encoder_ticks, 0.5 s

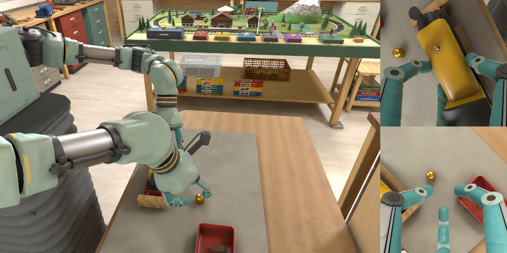R joints 104 32 -115 93 -97 52 -59, 603 -92 120, 30 36 -88, 30 -91 -28, 38, tips 0 -27 147, 24 14 147, -23 14 147. L joints 71 35 -72 103 -121 89 -142, 504 63 77, 5 -45 -89, -100 -1 -5, 53, tips 0 45 146, 21 -16 145, -27 -18 145. Torso joints 319. Base. Camera 660 -509 574, -13 83 -55, 99 14 -1
3232,2410,743,3111,943,2640,1382,38,0,-27,147,24,14,147,-23,14,147,2857,2448,1230,3223,667,3059,429,53,0,45,146,21,-16,145,-27,-18,145,319,0,0,2048

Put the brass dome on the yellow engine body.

3236,2223,707,2910,1029,2832,1256,39,0,-27,147,24,14,147,-23,13,147,2937,2451,1259,3238,701,3138,447,86,0,52,147,41,-25,146,-45,-25,146,317,0,0,2048
